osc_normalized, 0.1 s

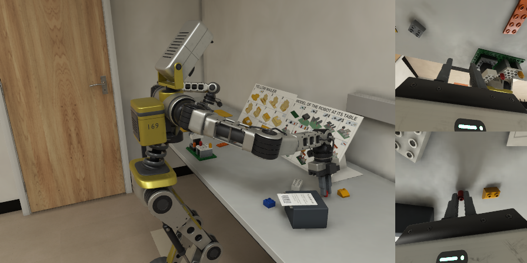R 484 -455 27, 2 -21 -98, 100 8 0, 14. L 303 330 113, -41 0 -91, 1 -100 0, 40. Base. Camera -345 -1291 644, 34 89 -32, 93 -37 -4

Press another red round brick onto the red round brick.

[-0.046, 0.112, 0.041, -0.001, -0.002, -0.059, 0.99, 0.000, 0.000, 0.000, 0.000, 0.000, 0.000, 0.27, 0.000, 0.000, 0.000]
